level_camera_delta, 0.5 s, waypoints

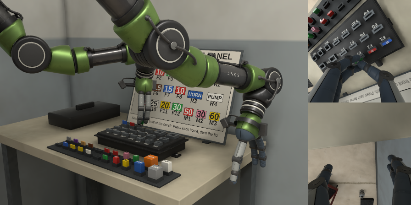R 239 372 844, 0 100 0, 66 0 75, 126, tips 0 -75 146, 12 74 147, -12 74 147. L -43 302 1096, -5 97 -22, -18 21 96, 0, tips 0 4 143, 12 -7 147, -12 0 143. Base. Camera 376, 0 22 98, 100 1 0

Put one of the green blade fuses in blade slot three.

R500500500500500500500 L497508499499497500500t500480489i500526485m500514492 B500500500
